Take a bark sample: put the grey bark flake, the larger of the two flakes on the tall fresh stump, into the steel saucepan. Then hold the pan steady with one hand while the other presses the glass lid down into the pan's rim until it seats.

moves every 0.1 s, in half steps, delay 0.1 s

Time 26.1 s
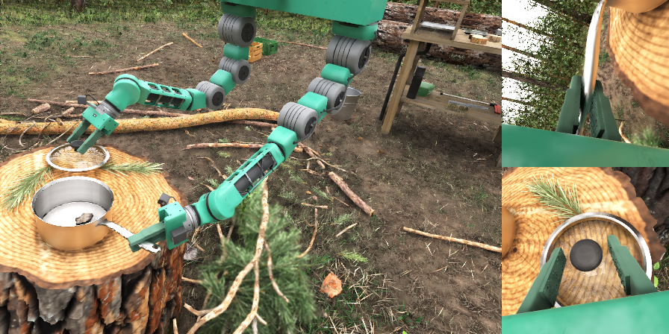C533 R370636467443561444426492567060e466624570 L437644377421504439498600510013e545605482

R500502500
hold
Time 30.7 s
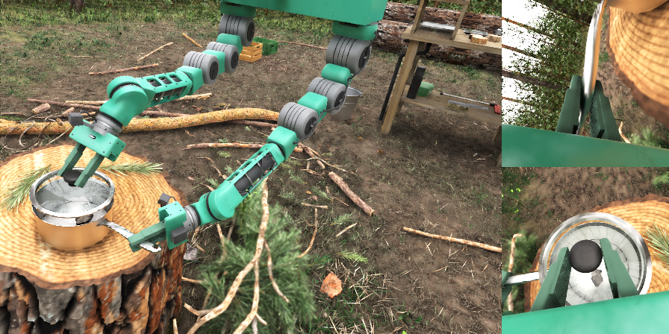C533 R402618399456564437411480541040e463583527 L437644377421504439498600510013e544605482

R494512501
R492526502
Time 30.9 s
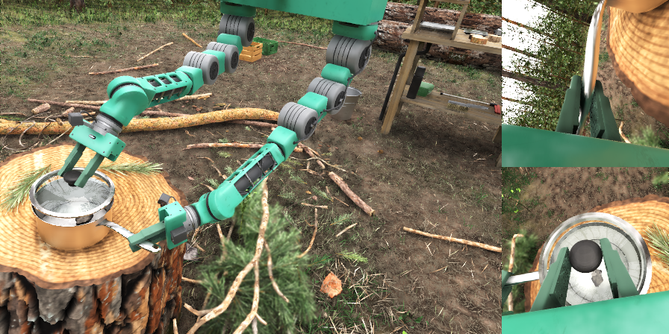C533 R402618399456564437411480541040e463583527 L437644377421504439498600510013e544605482

R491532503
R492524502
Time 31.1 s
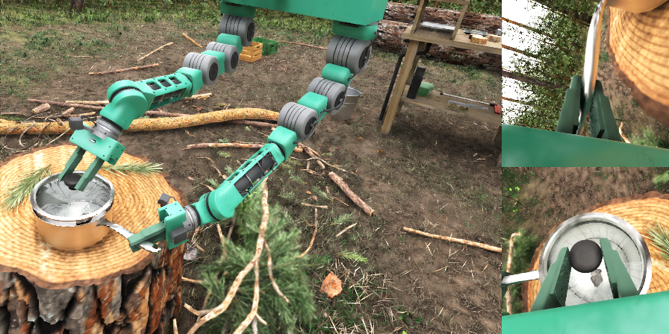C533 R401621399456564437411480541040e463584527 L437644377421504439498600510013e544605482

R494522501
R494524501
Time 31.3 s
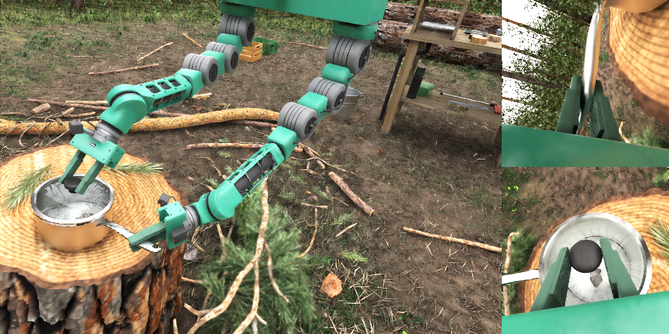C533 R400624399456564437411480541040e462584527 L437644377421504439498600510013e544605482

R493528503
R492542509500500500500
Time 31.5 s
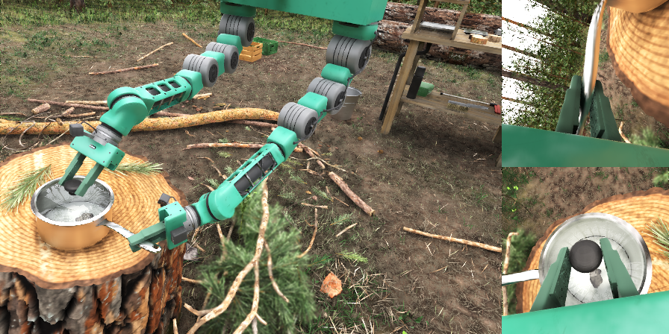C533 R400624399456563436411480541040e462585527 L437644377421504439498600510013e544606482

R490556512
R488570514
